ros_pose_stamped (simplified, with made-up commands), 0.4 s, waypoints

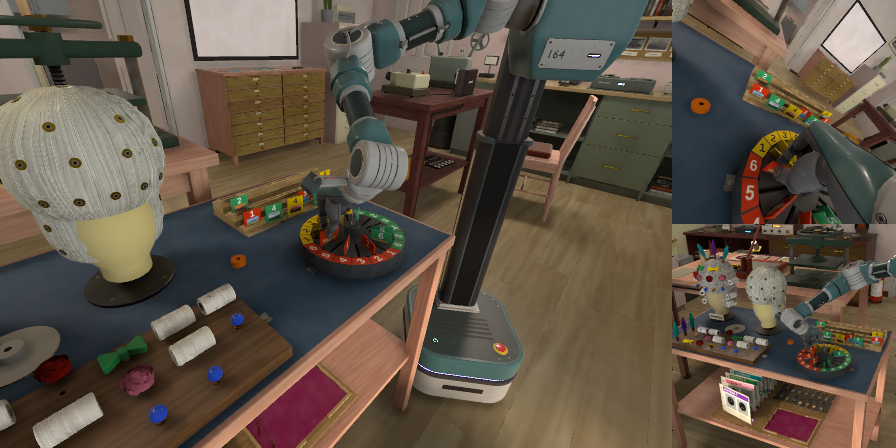R 379 -476 70, -9 -9 -99, -82 -56 12, 0, tips 15 39 124, 17 52 126, 6 45 63, -10 42 56, -22 41 51. Base. Camera 943 -396 414, -86 -9 -50, -13 99 4
pose: {position: {x: 0.3786, y: -0.4755, z: 0.0702}, orientation: {x: 0.884, y: -0.464, z: -0.019, w: 0.060}}
gripper: {position: 0.0000}
thumb: {thumb_x: 0.0154, thumb_y: 0.0390, thumb_z: 0.1242}
index: {index_x: 0.0173, index_y: 0.0516, index_z: 0.1257}
middle: {middle_x: 0.0062, middle_y: 0.0447, middle_z: 0.0626}
ring: {ring_x: -0.0102, ring_y: 0.0419, ring_z: 0.0562}
little: {little_x: -0.0216, little_y: 0.0410, little_z: 0.0512}
base: {forward: 0.0000, left: 0.0000, turn_left: 0.000}

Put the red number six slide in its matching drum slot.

pose: {position: {x: 0.3802, y: -0.4761, z: 0.0598}, orientation: {x: 0.884, y: -0.463, z: -0.034, w: 0.057}}
thumb: {thumb_x: 0.0184, thumb_y: 0.0500, thumb_z: 0.1202}
index: {index_x: 0.0185, index_y: 0.0407, index_z: 0.1213}
middle: {middle_x: 0.0062, middle_y: 0.0442, middle_z: 0.0628}
ring: {ring_x: -0.0102, ring_y: 0.0429, ring_z: 0.0552}
little: {little_x: -0.0216, little_y: 0.0420, little_z: 0.0512}
base: {forward: -0.0001, left: -0.0001, turn_left: 0.000}
